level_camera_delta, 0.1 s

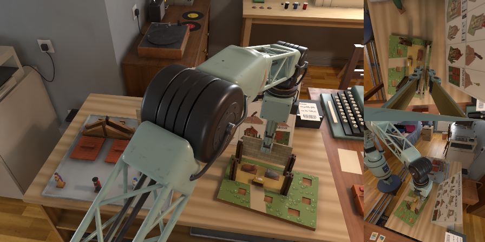R 280 753 699, 1 100 -1, 36 0 93, 5. Base. Camera 888, -1 67 74, 100 2 0

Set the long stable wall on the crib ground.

R500529500501500500496 B500500500
